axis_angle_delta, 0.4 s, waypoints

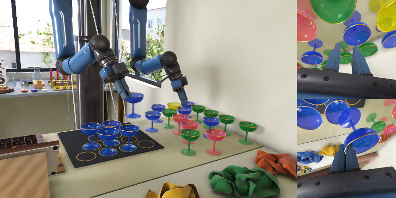R 542 -117 872, 56 22 -80, -11 97 19, 7. L 453 270 792, 16 40 -90, -68 70 19, 28. Base. Camera 1281 -541 1070, -79 56 -24, 57 82 4

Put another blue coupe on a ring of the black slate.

right position: -0.9 -16.3 0.2; rotation: -0.02 0.01 -1.00 12.9; gripper: 0.0
left position: 0.0 0.0 0.0
base: 0.0 0.0 0.0
